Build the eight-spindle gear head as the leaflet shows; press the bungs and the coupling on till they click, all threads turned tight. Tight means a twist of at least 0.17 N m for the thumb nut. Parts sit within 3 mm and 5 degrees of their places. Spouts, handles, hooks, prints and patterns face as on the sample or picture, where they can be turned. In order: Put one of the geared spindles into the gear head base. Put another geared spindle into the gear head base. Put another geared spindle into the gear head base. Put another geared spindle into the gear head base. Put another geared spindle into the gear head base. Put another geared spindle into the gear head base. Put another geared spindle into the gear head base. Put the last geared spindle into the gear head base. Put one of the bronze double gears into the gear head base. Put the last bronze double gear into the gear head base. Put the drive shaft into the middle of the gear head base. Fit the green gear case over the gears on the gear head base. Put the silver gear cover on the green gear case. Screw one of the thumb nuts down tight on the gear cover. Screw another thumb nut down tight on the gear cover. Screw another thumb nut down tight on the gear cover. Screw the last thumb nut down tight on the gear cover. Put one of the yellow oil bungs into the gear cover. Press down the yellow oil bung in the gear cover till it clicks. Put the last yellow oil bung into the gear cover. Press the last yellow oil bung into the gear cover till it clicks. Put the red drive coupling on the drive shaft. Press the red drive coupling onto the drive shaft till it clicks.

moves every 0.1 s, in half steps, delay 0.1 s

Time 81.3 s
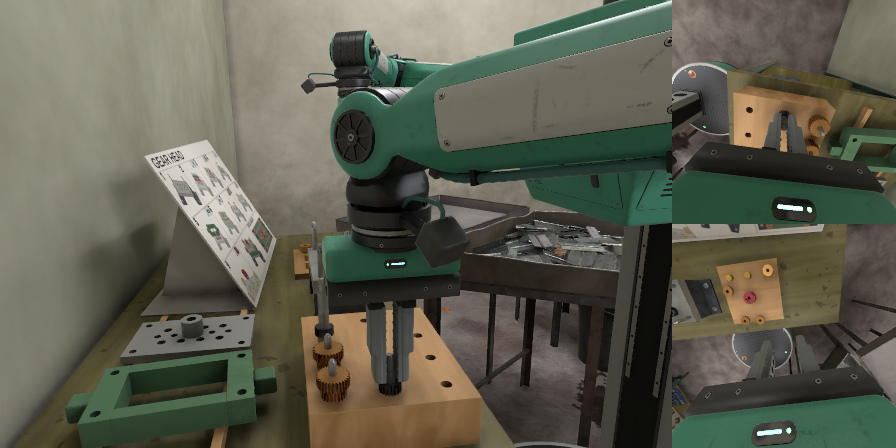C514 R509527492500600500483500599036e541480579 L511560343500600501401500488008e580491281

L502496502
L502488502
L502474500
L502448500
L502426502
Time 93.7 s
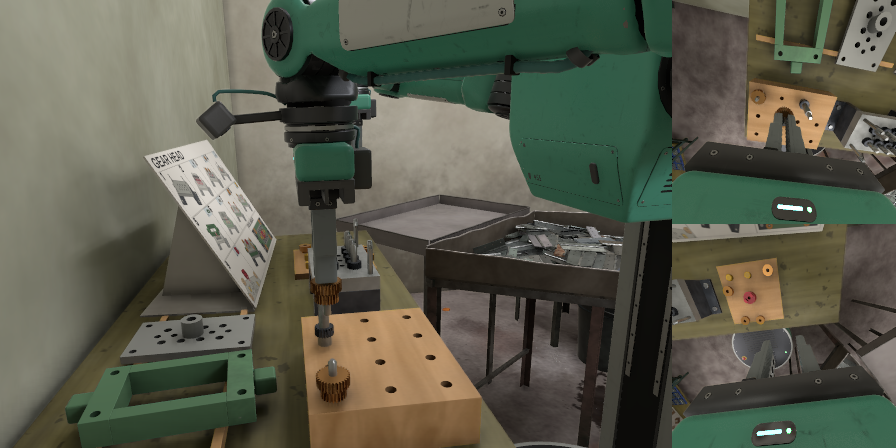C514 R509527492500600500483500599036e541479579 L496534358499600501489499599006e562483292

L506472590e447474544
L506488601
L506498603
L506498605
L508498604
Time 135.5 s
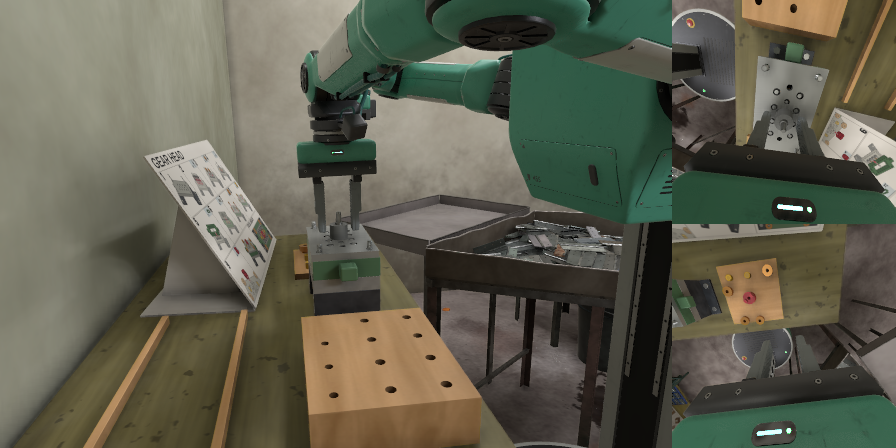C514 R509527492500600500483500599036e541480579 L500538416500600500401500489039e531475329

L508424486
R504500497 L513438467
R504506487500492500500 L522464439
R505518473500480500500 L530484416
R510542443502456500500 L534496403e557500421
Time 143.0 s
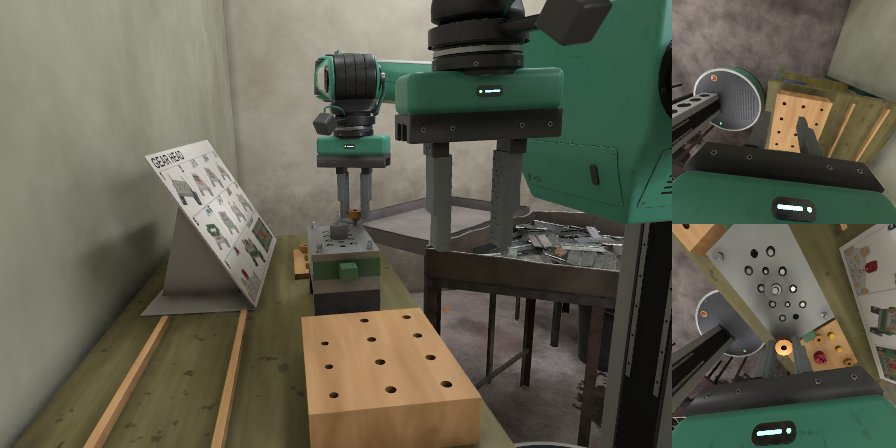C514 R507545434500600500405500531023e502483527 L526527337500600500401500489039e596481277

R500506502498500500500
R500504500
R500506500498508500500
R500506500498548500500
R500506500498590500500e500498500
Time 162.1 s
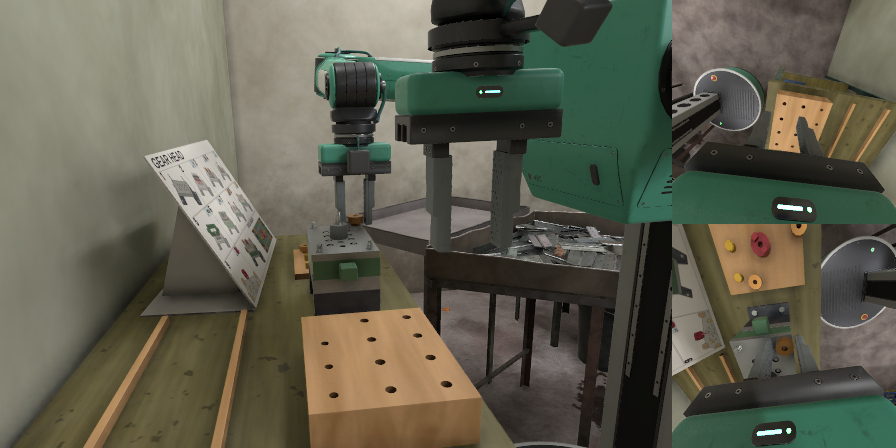C514 R507547434499600499593501537033e502481527 L526527337500600500401500489039e596481277

R500498502502384502500e499502496
R500498502502384502500
R502498502500384500500
R502500502500384500500e500506498
R502500502502384502500
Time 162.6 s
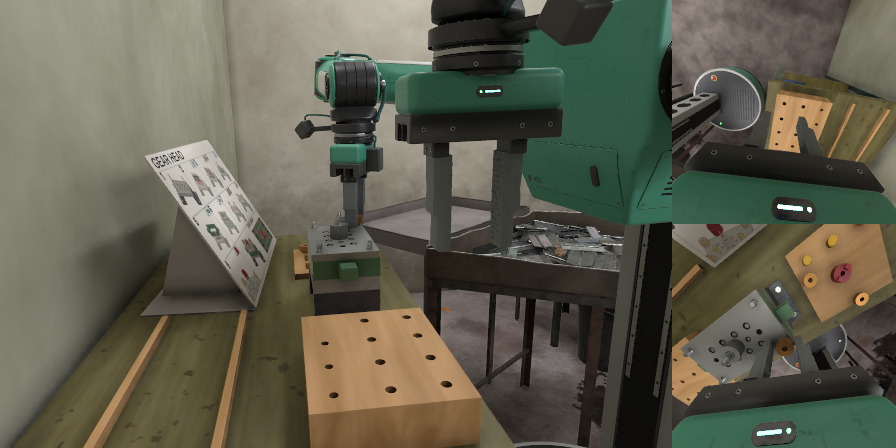C514 R507547434500600499498501600033e502483527 L526527337500600500401500489039e596481277

R502498502502384502500
R502498502500384502500
R501498504500384502500e500502500
R501498504500384502500
R502498502500392502500
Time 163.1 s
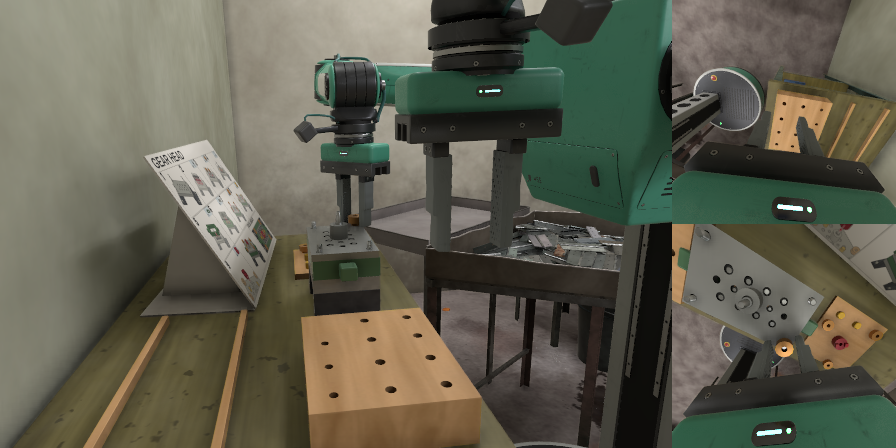C514 R507547434500600499415500552033e502484527 L526527337500600500401500489039e596481277

R502500502500432502500
R500500502500476500467
R502498502
R500498502
hold
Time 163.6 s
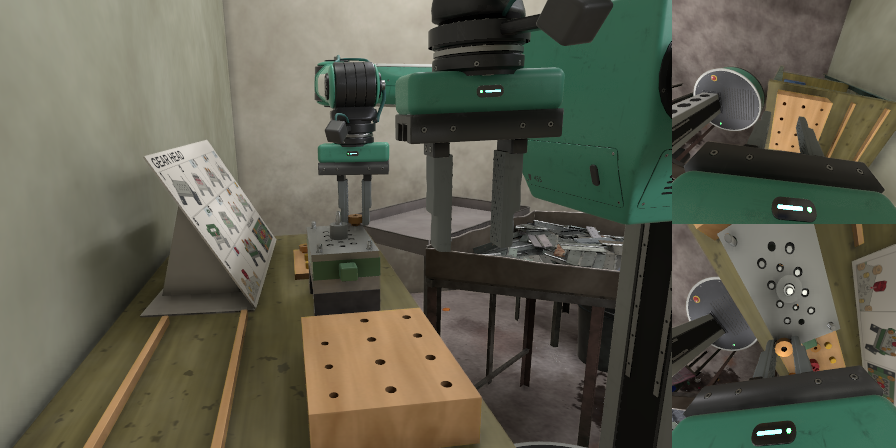C514 R507547434500600499401500513023e502485527 L526527337500600500401500489039e596481277

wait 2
R500498502500550500500
R500498502500598500500e500492498
R500498502500616500500
R500498502498618498500
R500498502498618498500e500496502
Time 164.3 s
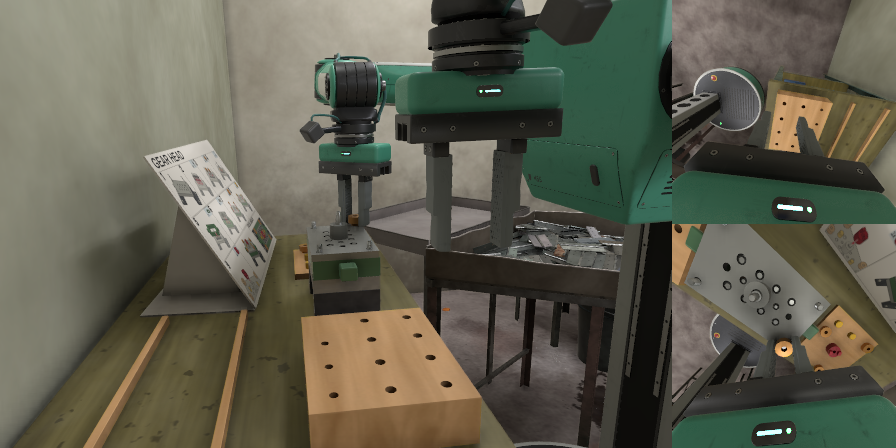C514 R507547434499600500441499581023e502484527 L526527337500600500401500489039e596481277

R500498502498616498500
R502498502496616499500
R502498500496616499500e501496506
R502498500496616499500
R502498500494616499500
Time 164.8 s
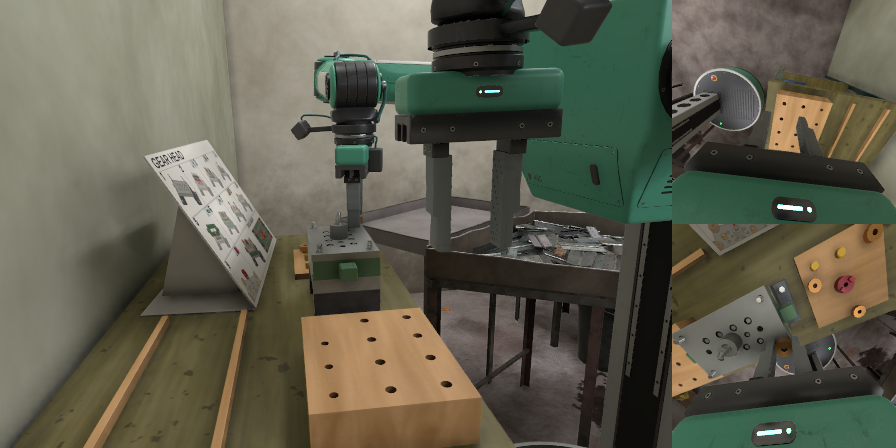C514 R507547434499600502536499593023e502482526 L526527337500600500401500489039e596481277

R502498500494616499500e503494506
R500498500494618501500
R500498500494616501500
R500498500494616501500
R500498500494616501500
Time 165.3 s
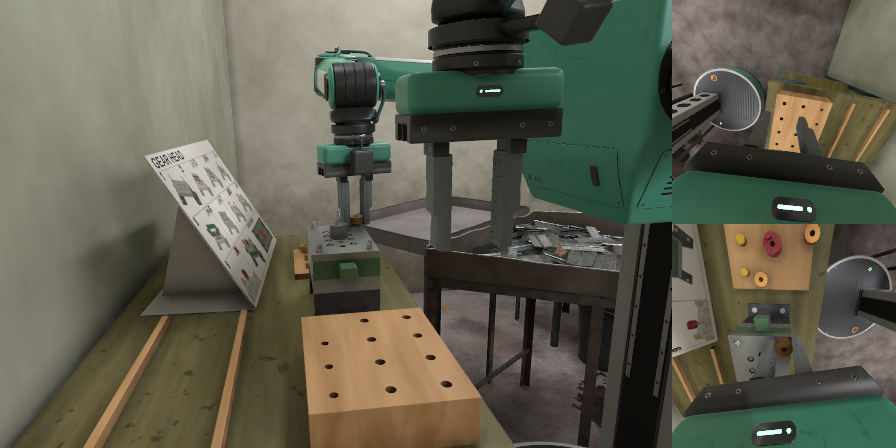C514 R507547434500600501600499510023e502481526 L526527337500600500401500489039e596481277

R500498500496618503500e501492506
R500498500496616503500
R500498500496616503500
R500498500496616503500e502490500
R500498500496616503500
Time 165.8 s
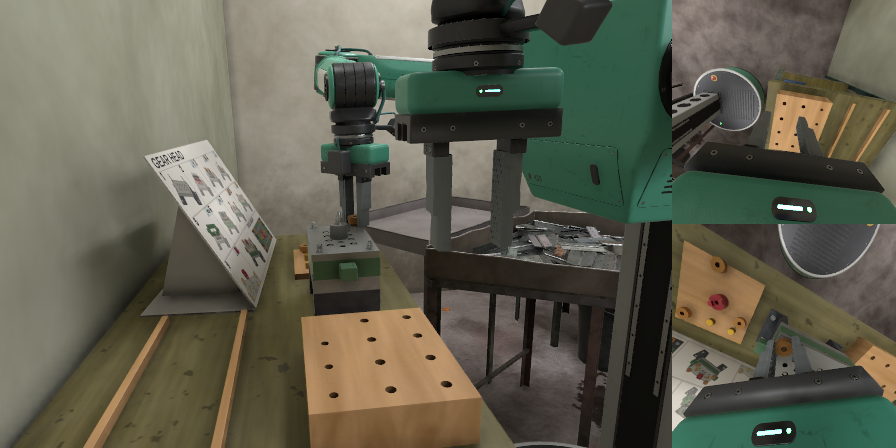C514 R507547434501600501543500410023e502479526 L526527337500600500401500489039e596481277

R500498500496616503500
R500498500496616501500
R498498500496616501500e502490502
R498498500496616501500
R500498500496618501500
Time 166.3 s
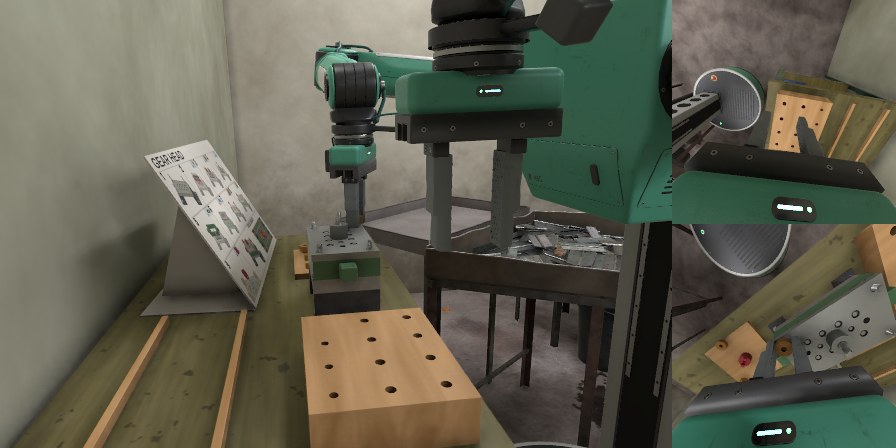C514 R507547434500600501439501421023e503476526 L527527337500600500401500489039e596481277

R500498500496610501500
R500498500496568503500
R500498502496522503510
hold
hold
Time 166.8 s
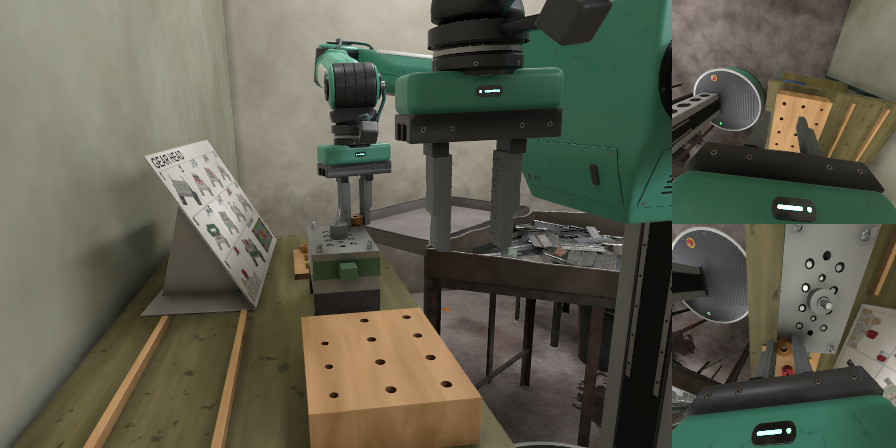C514 R507547434500600500407500463033e503476526 L526527337500600500401500489039e596481277

hold
R500498502500500500500
hold
hold
hold
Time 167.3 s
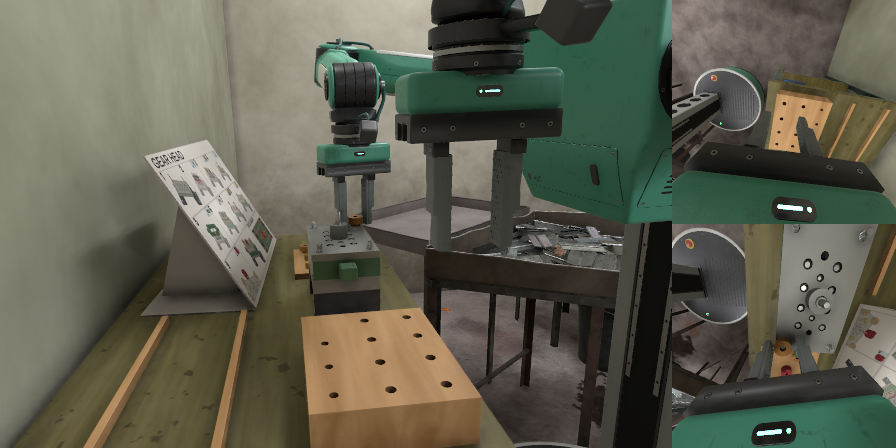C514 R507547434500600500407500462033e503476526 L526527337500600500401500489039e596481277

R502498502500452502500e500498498
R502498502500404502500
R502500502500390502500
R503500504500390502500
R503500504502388502500e498508502
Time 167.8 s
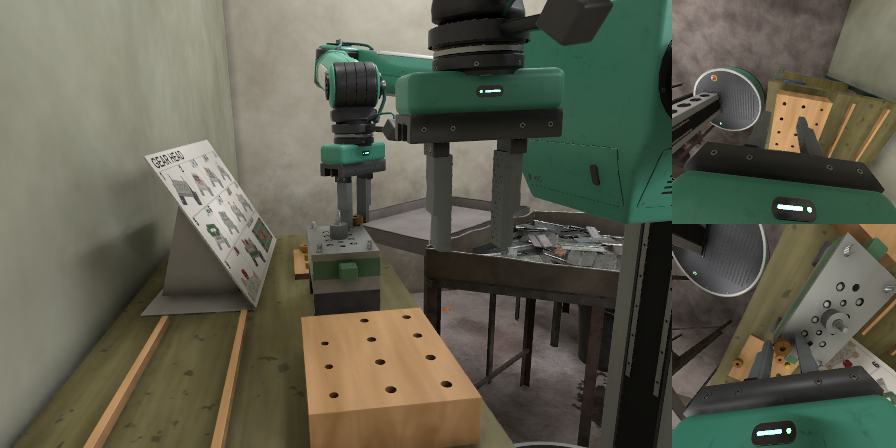C514 R507547434499600499460499408033e503477526 L526527337500600500401500489039e596481277

R500498502502386502500
R500498502500388502500
R502498502500388502500e500504500
R503498504500388502500
R502498502502386502500
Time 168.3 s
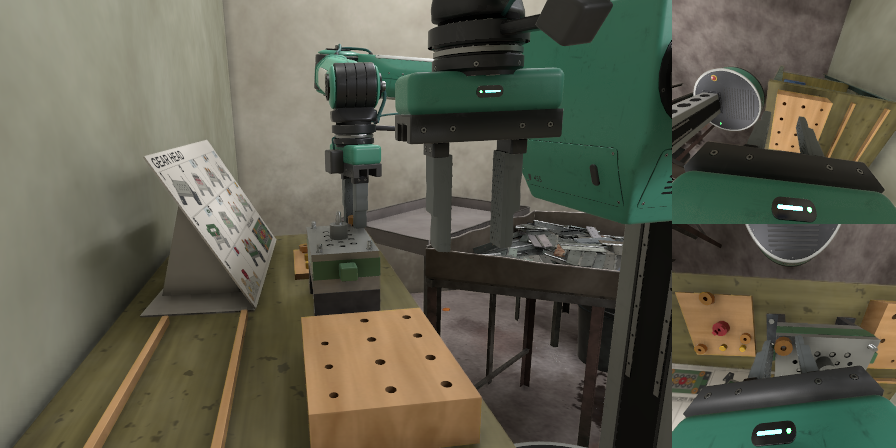C514 R507547434499600499562500421033e503479526 L526527337500600500401500489039e596481277

R500500502502386502500
R500500502500388500500e500508498
R503498504500388500500
R502498502500388502500
R502498502500388502500
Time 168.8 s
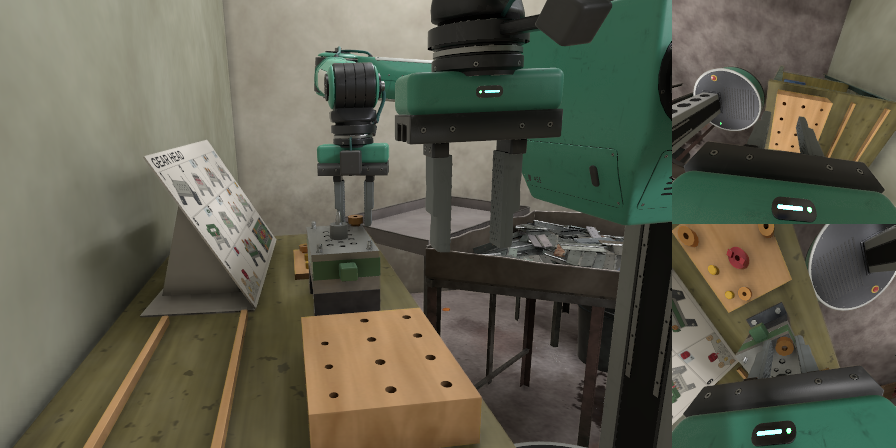C514 R507547434499600499599501516033e502481527 L526527337500600500401500489039e596481277

R500498502502388502500e498502500
R500498502502388502500
R502500502500388502500
R503500504500388500500
R503498504500386502500e500504502
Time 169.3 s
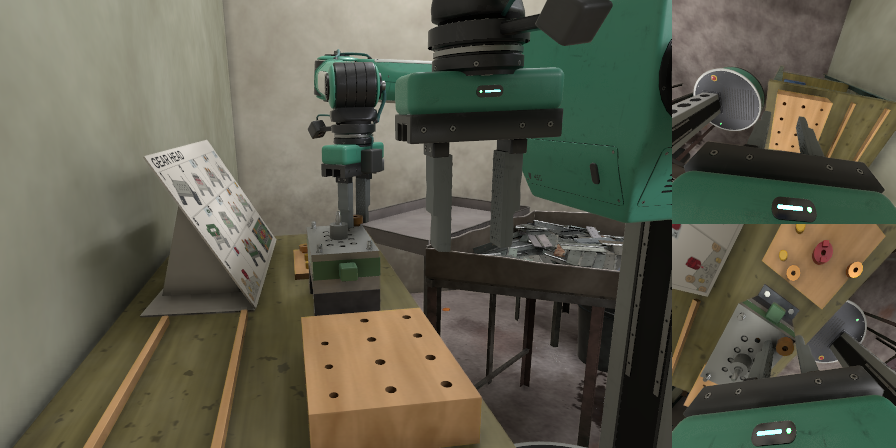C514 R507547434499600499543501590033e502483527 L526527337500600500401500489039e596481277

R502498502500386502500
R502498502502396502500
R500498502502436502500
R500500502500476500467
hold
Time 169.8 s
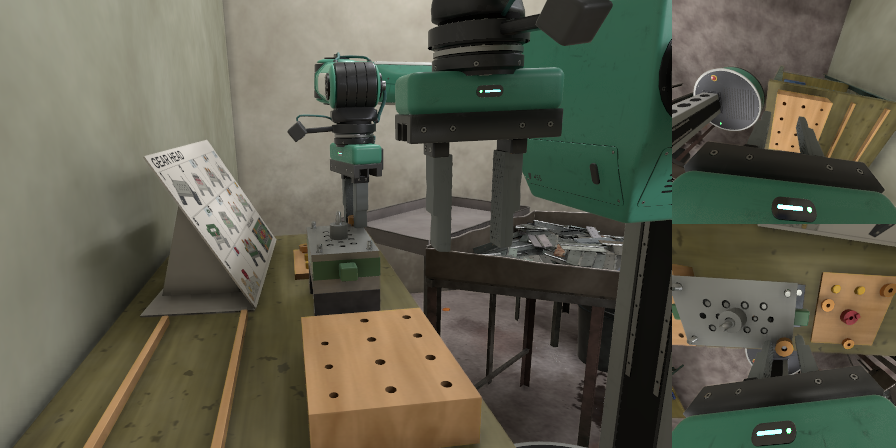C514 R507547434500600500462500592027e502484527 L526527337500600500401500489039e596481277

hold
R502498502
hold
hold
R502498502500548500500e500494500
R502498502498596498500
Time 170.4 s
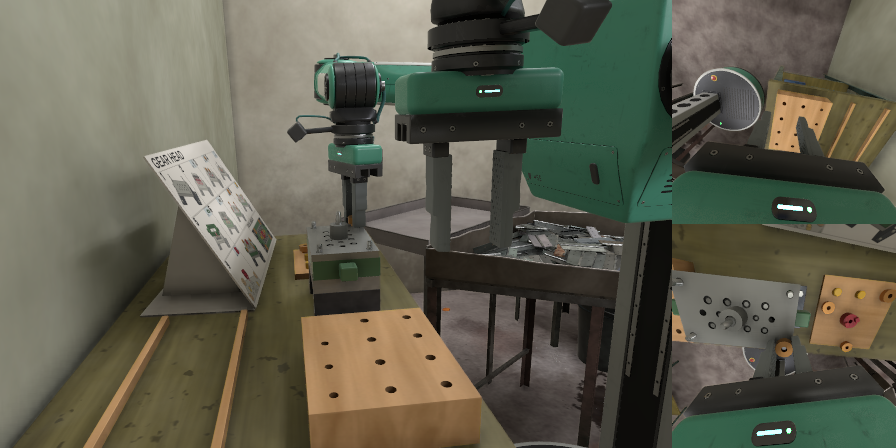C514 R507547434499600500486500599023e502483527 L526527337500600500401500489039e596481277

R502498502498612498500
R502498502498612498500e500496502
R502498500498612498500
R502498500496612499500
R502498500496612499500e501498504
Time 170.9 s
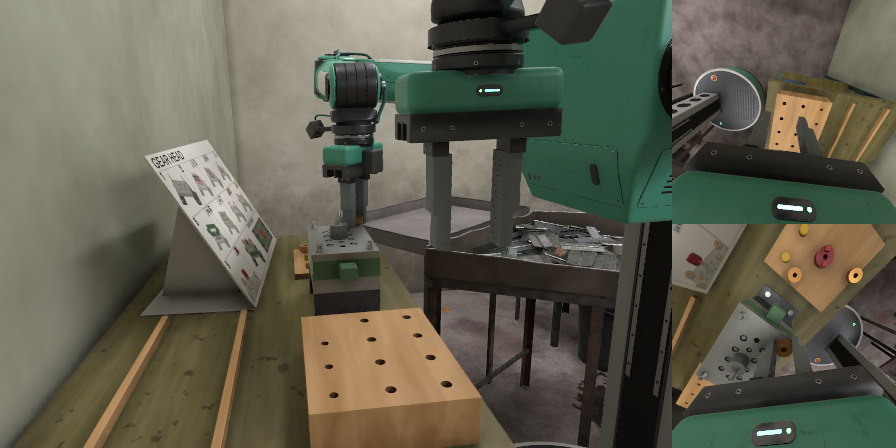C514 R507547435499600501573500568023e502482526 L526527337500600500401500489039e596481277

R502498500496614499500
R502498498494614499500
R502498498494612501500e503494504
R500498498494612501500
R500498498494614501500
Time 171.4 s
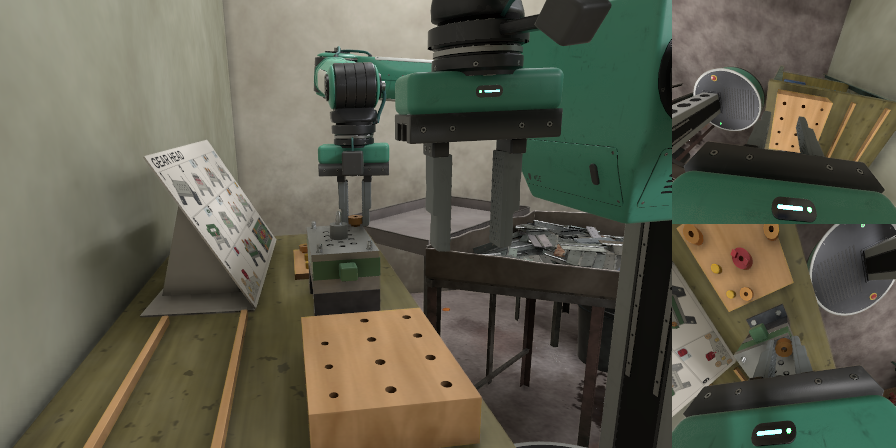C514 R507547435500600501595500469023e502480526 L526527337500600500401500489039e596481277

R500498498494614501500
R500498498496612501500e502490500
R498498498496612501500
R500498502500478500500
hold
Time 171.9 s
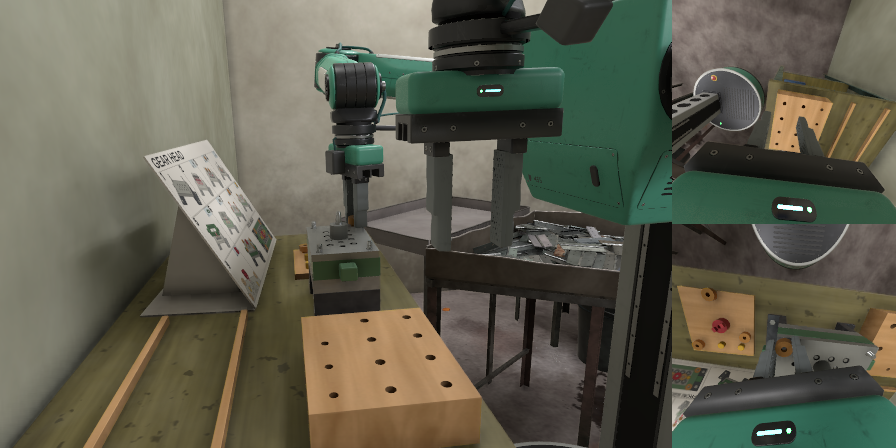C514 R507547434500600501559500420023e502479526 L526527337500600500401500489039e596481277

hold
hold
hold
R502498502500506500500
R502498502500514500500
R502498502500514500500
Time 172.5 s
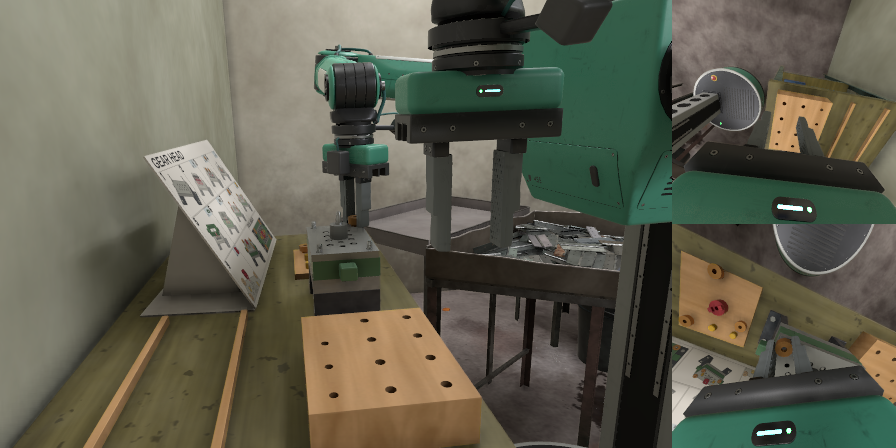C514 R507547434501600501562500421023e502479526 L526527337500600500401500489039e596481277

hold
hold
R502498502500504500513
hold
hold
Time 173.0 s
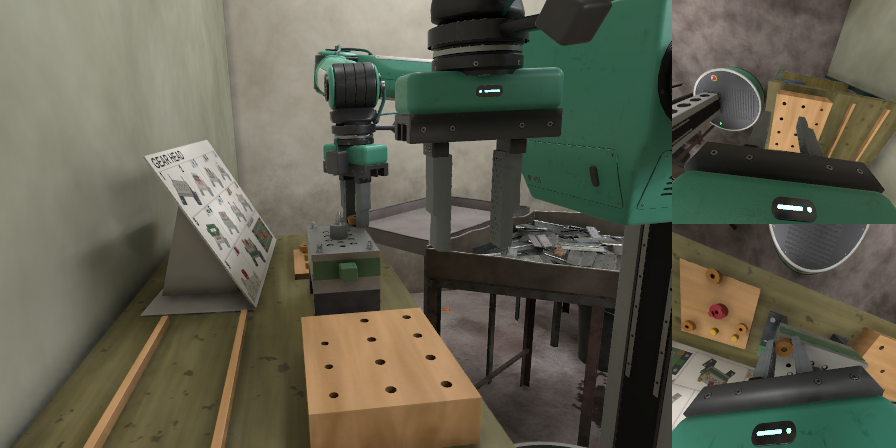C514 R507547434501600501559500419036e502479526 L526527337500600500401500489039e596481277

R500500502
R500498502
R502488502
R503476504500498500500
R499464508500488502500
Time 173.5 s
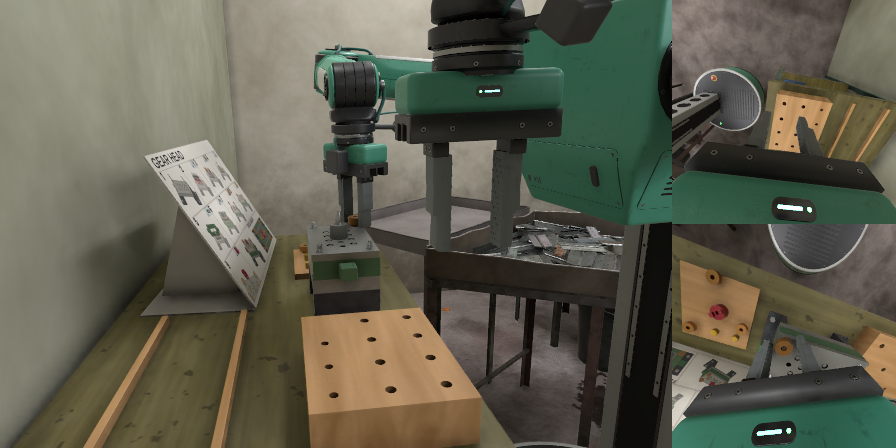C514 R508545434501600501559501419036e503478526 L526527337500600500401500489039e596481277

R494456511498476502500
R486470523500452500500
R480492534500430500500
R474516539500414500500
R471536544500406500500e510528535
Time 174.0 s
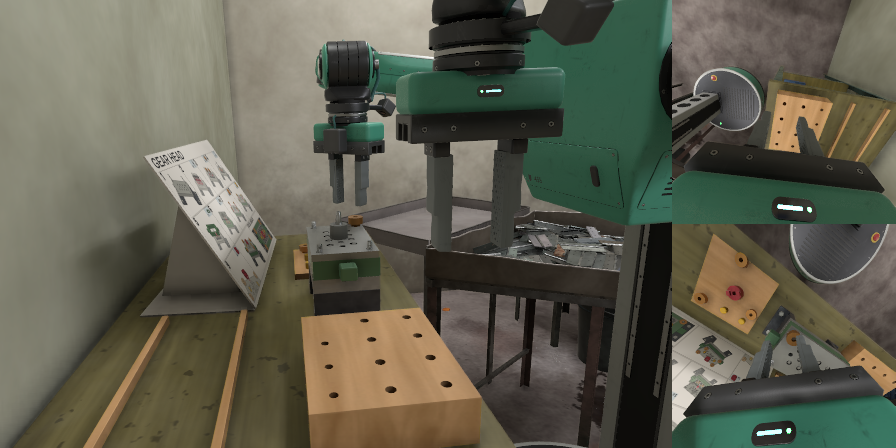C514 R503541441500600501591500460036e505479533 L526527337500600500401500489039e596481277

R469554544500402500500
R471566544500402500500
R473570541500408500500
R476568537500418502500
R483560527500438502500e507526519
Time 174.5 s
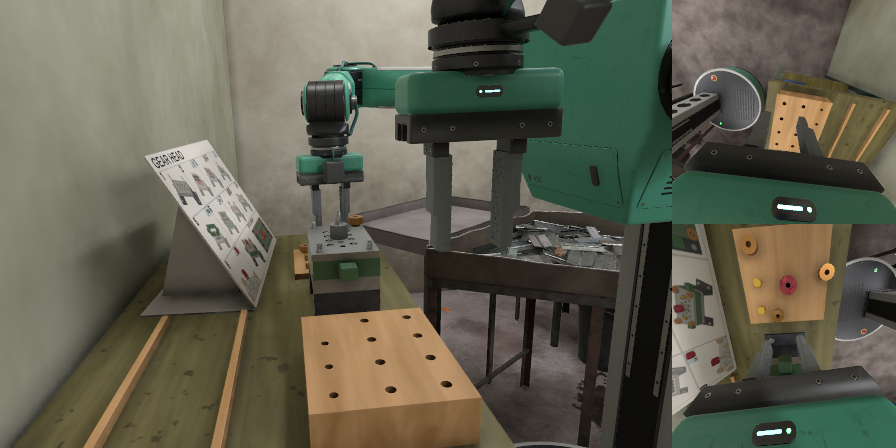C514 R495558452500600501590500544036e508490543 L526527337500600500401500489039e596481277

R491548518500460500500e503518508
R495528509500480500500
R498514502
hold
hold
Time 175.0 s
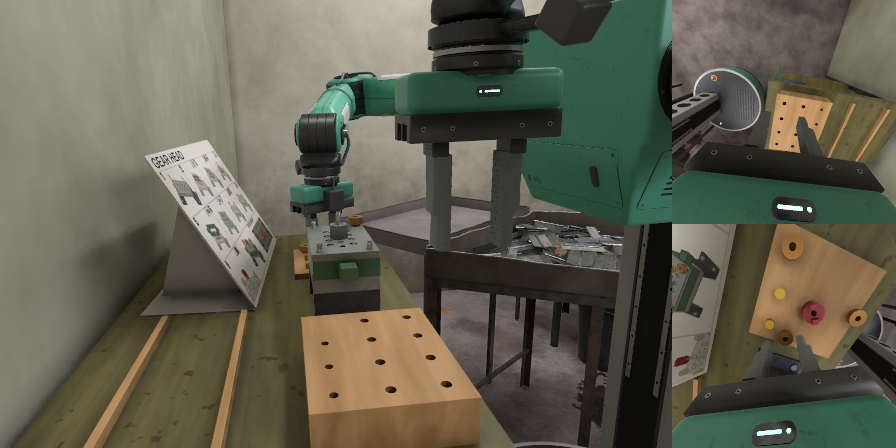C514 R493566454500600501580499560036e509492544 L526527337500600500401500489039e596481277

hold
hold
R502498502
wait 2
R505498503498506500500
R507498505498512500500
R505498505500510500500
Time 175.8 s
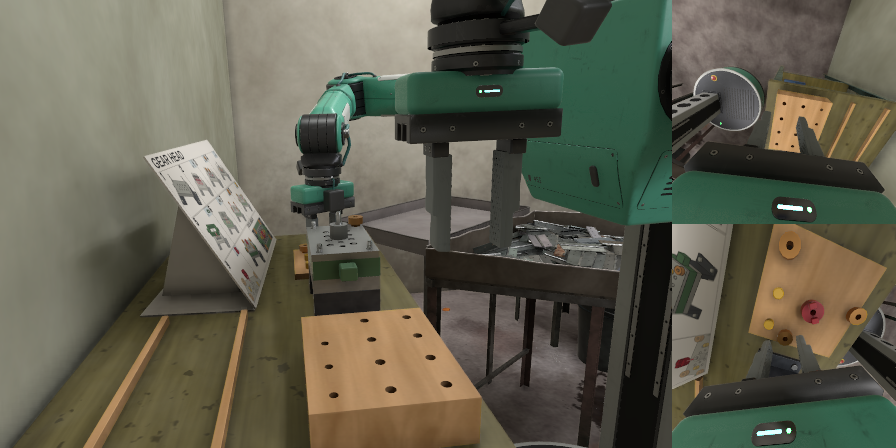C514 R494566455500600500583500556036e509493545 L526527337500600500401500489039e596481277

hold
hold
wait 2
R502500500498500502500
hold
hold
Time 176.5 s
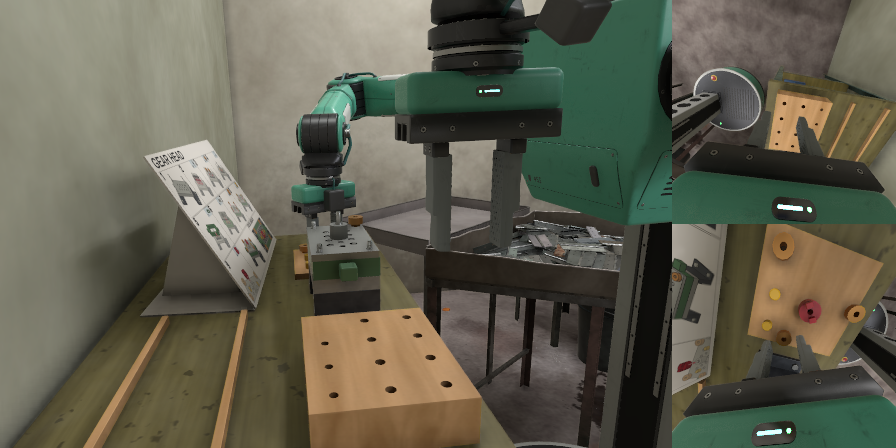C514 R494566455499600500583501555036e509493545 L526527337500600500401500489039e596481277

hold
hold
hold
hold
R500498502500502500500
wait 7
R502498502502500498500
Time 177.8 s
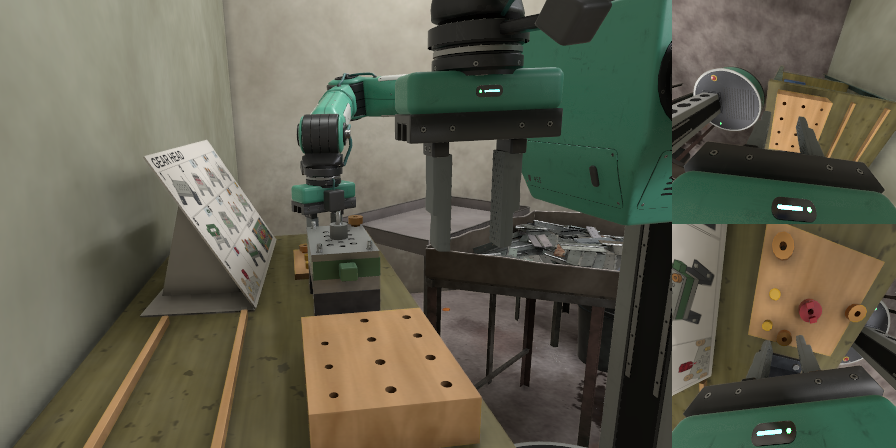C514 R494566455499600500584501554036e509493545 L526527337500600500401500489039e596481277

hold
hold
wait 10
R502504502498500502500
R502510502
R502520502
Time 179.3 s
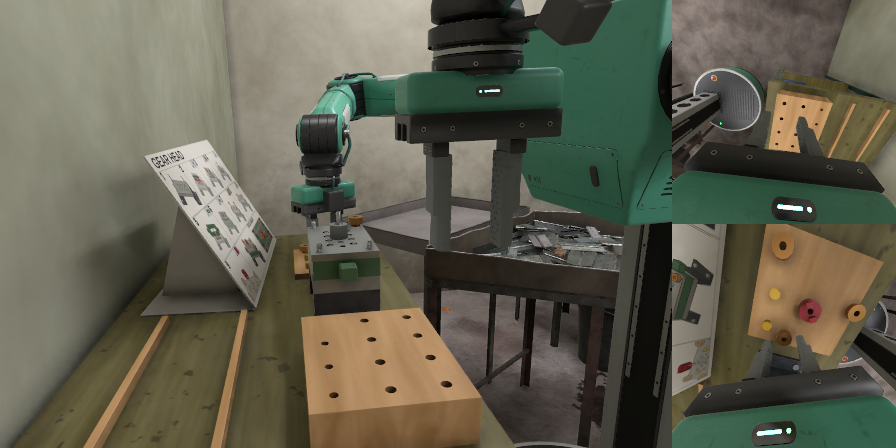C514 R494567455500600500584500554036e509493545 L526527337500600500401500489039e596481277

R502526502
R502522502
R500512502500500500464
hold
hold
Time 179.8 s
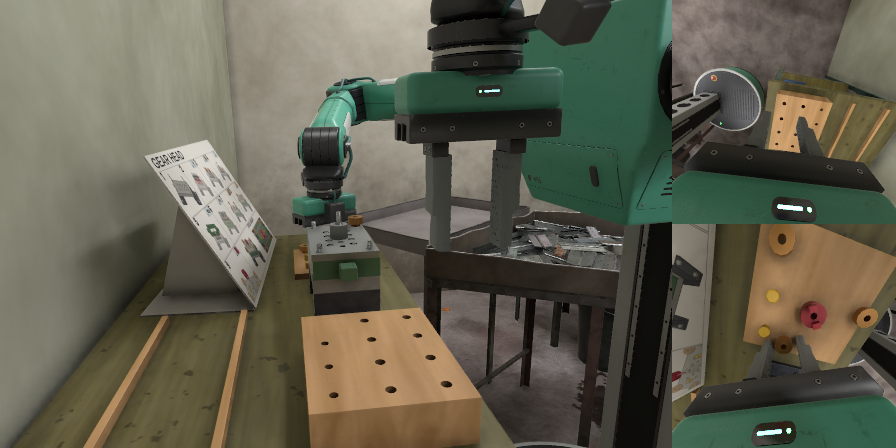C514 R494572455500600500584500554023e509496544 L526527337500600500401500489039e596481277

hold
R502498502
R502488502
R502472500500496500500
R501446496500484500500
R500422490500468500500
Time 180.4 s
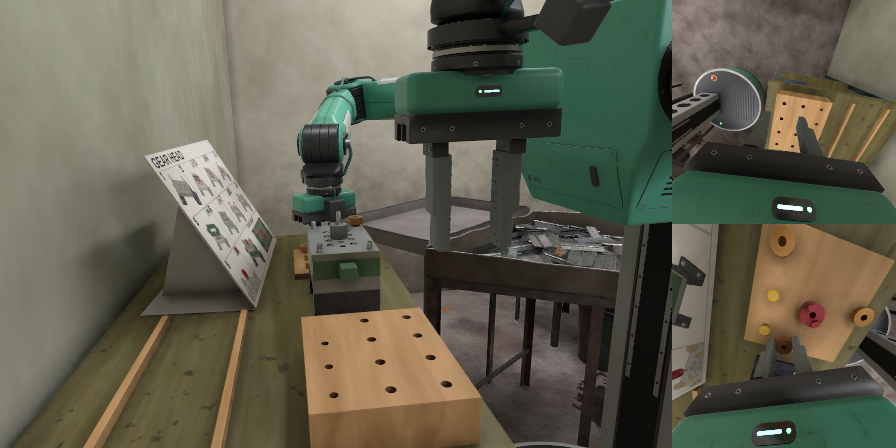C514 R494568455500600500582500557023e509493545 L526527337500600500401500489039e596481277

R498412478500440500500e493450483
R496412468502414500500
R496416464502402502500
R495424462500396502500
R495450462500394500500
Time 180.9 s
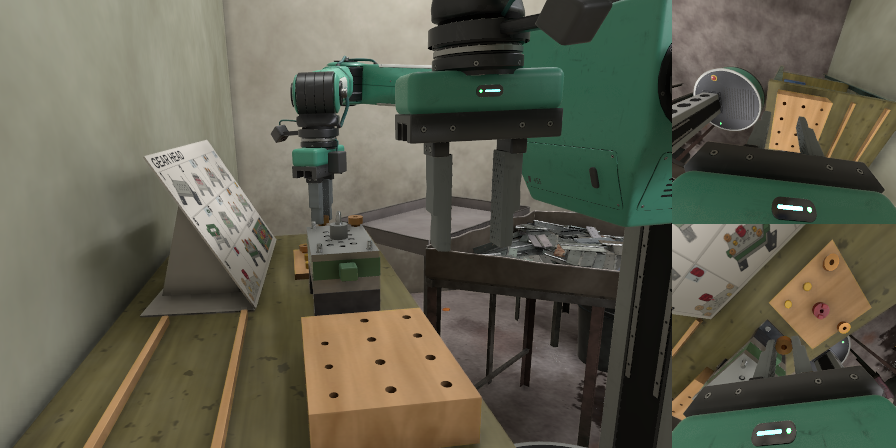C514 R492543445500600500515500599023e506482538 L526527337500600500401500489039e596482277

R495474462500394500500e483496460
R495492462500394502500e484496458
R493498463500396502500
R494500467500408502500
R497500474500424502500
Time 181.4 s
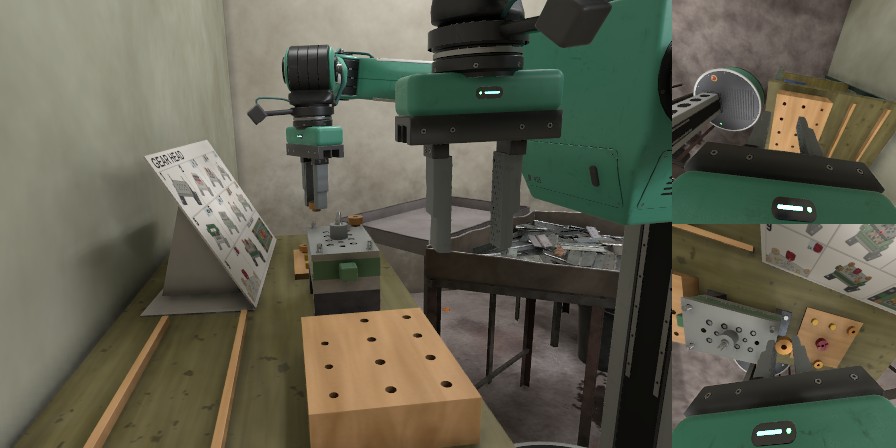C514 R490540435500600500427500569023e502482527 L526527337500600500401500489039e596481277

R499506484500450500500
R501510494500474500500
R502508500
hold
R500498502500500500500
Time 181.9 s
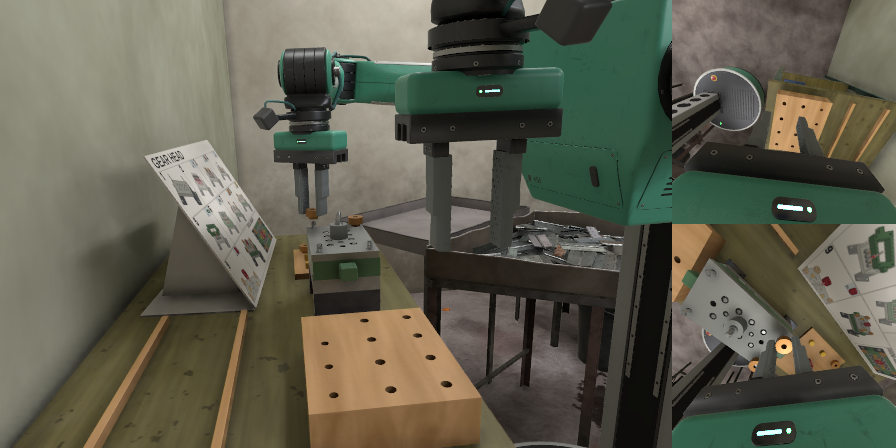C514 R490542432500600500412500548023e501483525 L526527337500600500401500489039e596481277

hold
hold
hold
R502500502
R502504502502500498500
R500508502
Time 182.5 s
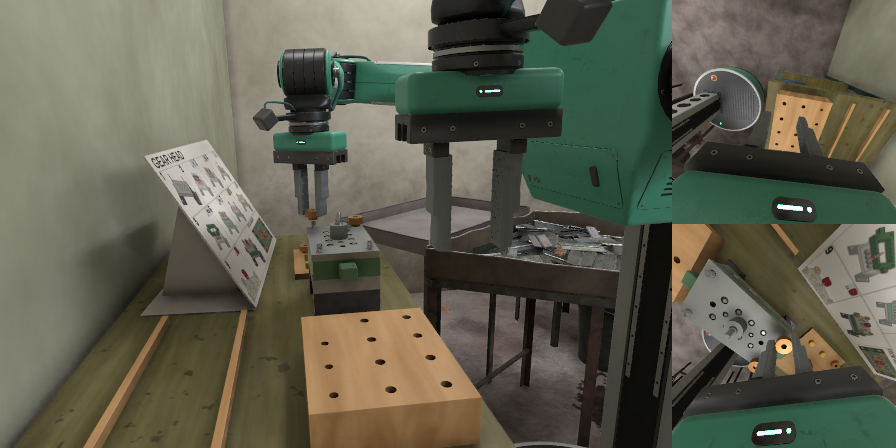C514 R490543432501600501412500548023e501484524 L526527337500600500401500489039e596481277

R500508502500500500500
R503508504
R503512504
R503514504
R503518504500508500500
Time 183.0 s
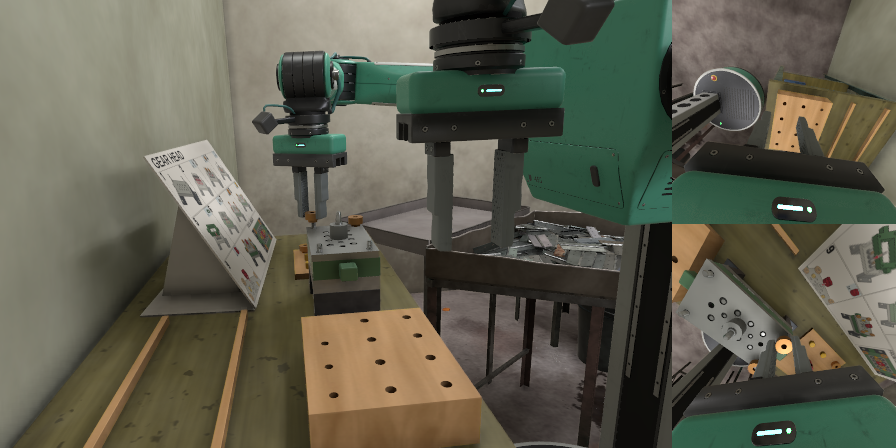C514 R490543432500600501412500548023e501484524 L527527337500600500401500489039e596481277

R503518504500546500500
R501518504500590498500e499500496
R498512502500610500500
R500504502500614500500
R500504502500614500500
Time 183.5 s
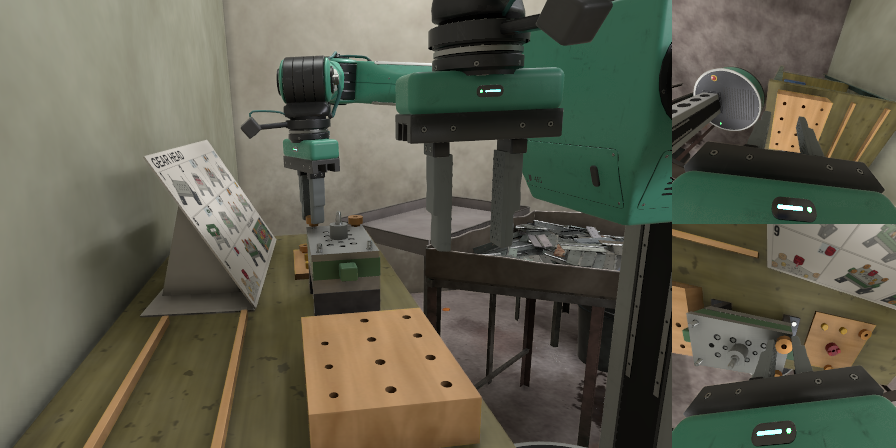C514 R490545432501600501471499596023e501484524 L526527337500600500401500489039e596481277

R500504502500612500500
R500504502500612500500e500494498
R500502502500614500500
R500502502500614500500
R500502502500614500500
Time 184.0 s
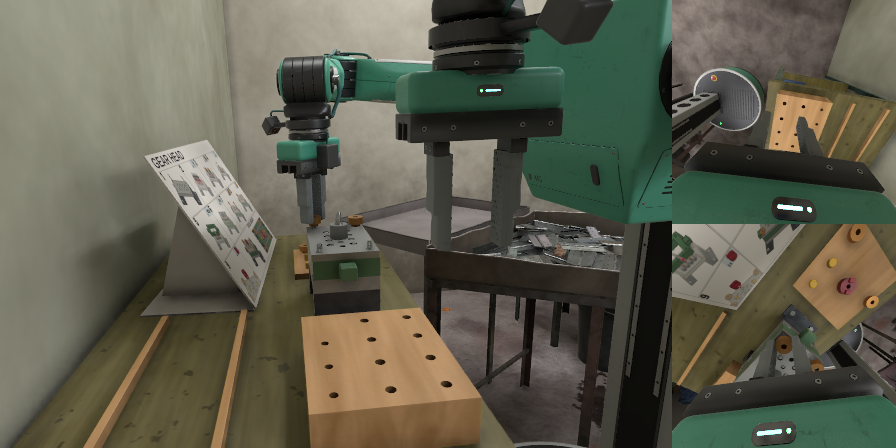C514 R490545432501600501577499563023e501482524 L526527337500600500401500489039e596481277

R500502502500614500500e501488496
R500502502500614500500
R500502502500614500500
R500502500500614500500
R500502500500614500500
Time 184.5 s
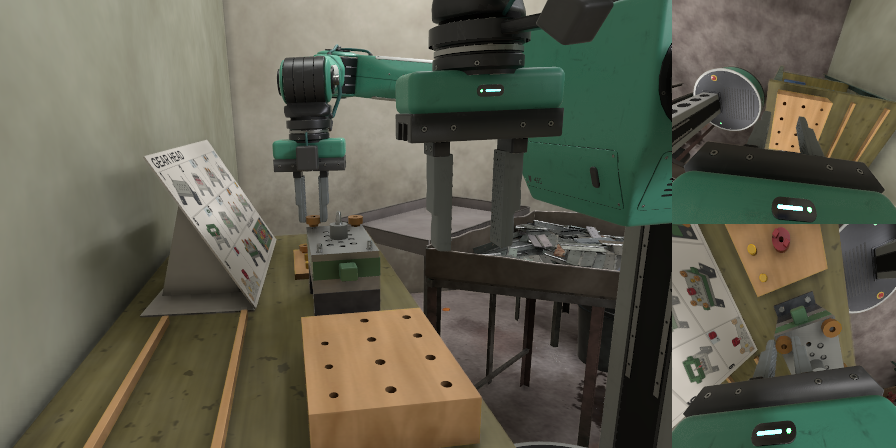C514 R490545432501600501592500462023e502479524 L526527337500600500401500489039e596482277

R500502500500614500500
R500502500500612500500e500490498
R500500500500612500500
R500500500500614500500
R500500500500614500500e501488496
